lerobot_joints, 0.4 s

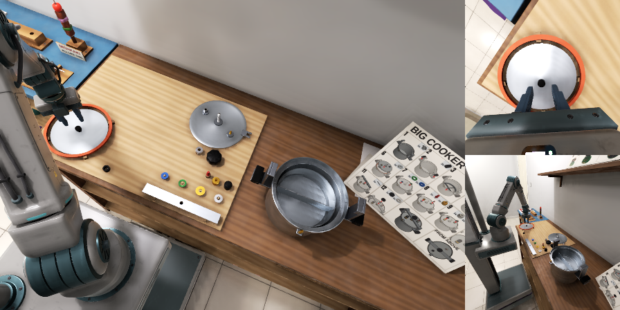R joints -40 39 8 108 -10 34 8, 400 356 862, 0 0 -100, 72 -69 0, 38. Torso joints 533. Base. Camera 100 -247 1626, 46 7 -88, 36 -93 11
{"j1.pos": -39.8, "j2.pos": 39.1, "j3.pos": 8.4, "j4.pos": 107.6, "j5.pos": -9.6, "j6.pos": 34.2, "j7.pos": 8.0, "grip.pos": 34, "t1.pos": 532.9, "forward.pos": 0.0, "left.pos": 0.0, "turn_left.pos": 0.0}

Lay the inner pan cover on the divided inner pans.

{"j1.pos": -40.5, "j2.pos": 41.4, "j3.pos": 7.8, "j4.pos": 107.7, "j5.pos": -10.0, "j6.pos": 31.8, "j7.pos": 8.6, "grip.pos": 34, "t1.pos": 532.8, "forward.pos": 0.0, "left.pos": 0.0, "turn_left.pos": 0.0}
